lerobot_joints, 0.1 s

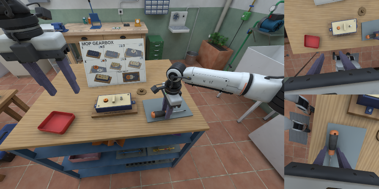R joints 84 26 -95 84 -95 81 -44, 508 -114 885, 0 0 -100, 98 21 0, 42. L joints 110 56 -84 106 -72 108 -116, 410 270 1129, 0 0 -100, 17 -98 0, 64. Torso joints 398. Camera 152 3 1371, 71 2 -70, 3 -100 0
{"right_j1.pos": 83.8, "right_j2.pos": 25.6, "right_j3.pos": -95.3, "right_j4.pos": 83.5, "right_j5.pos": -94.6, "right_j6.pos": 81.3, "right_j7.pos": -43.7, "right_grip.pos": 33, "left_j1.pos": 110.1, "left_j2.pos": 56.1, "left_j3.pos": -84.3, "left_j4.pos": 106.3, "left_j5.pos": -72.0, "left_j6.pos": 107.9, "left_j7.pos": -116.4, "left_grip.pos": 50, "t1.pos": 398.5}

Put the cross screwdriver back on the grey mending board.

{"right_j1.pos": 83.8, "right_j2.pos": 25.6, "right_j3.pos": -95.3, "right_j4.pos": 83.5, "right_j5.pos": -94.6, "right_j6.pos": 81.3, "right_j7.pos": -43.7, "right_grip.pos": 45, "left_j1.pos": 110.1, "left_j2.pos": 56.1, "left_j3.pos": -84.3, "left_j4.pos": 106.3, "left_j5.pos": -72.0, "left_j6.pos": 107.9, "left_j7.pos": -116.4, "left_grip.pos": 50, "t1.pos": 398.5}
